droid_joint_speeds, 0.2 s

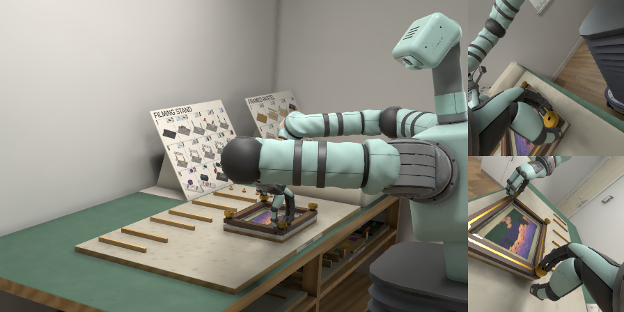R joints 81 64 -67 80 133 -65 -28, 599 -204 78, 1 1 -100, 34 94 1, 34, tips 13 16 105, 20 63 106, 5 62 105. L joints 92 50 -81 103 125 -56 -23, 454 12 66, 1 0 -100, 18 98 0, 32, tips 13 -16 104, 20 -61 105, 5 -61 105. Torso joints 175. Base. Camera -228 1447 560, 49 -85 -20, -86 -50 4

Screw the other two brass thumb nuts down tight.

[0.00, 0.00, 0.00, 0.00, 0.00, 0.00, 0.01, 0.55, 0.000, 0.000, 0.000, -0.005, -0.006, -0.002, 0.000, 0.000, 0.000, 0.00, 0.01, 0.01, 0.01, 0.00, 0.01, 0.03, 0.60, 0.000, 0.000, 0.000, 0.000, 0.000, 0.000, 0.000, 0.000, 0.000, 0.000, 0.000, 0.000, 0.00]
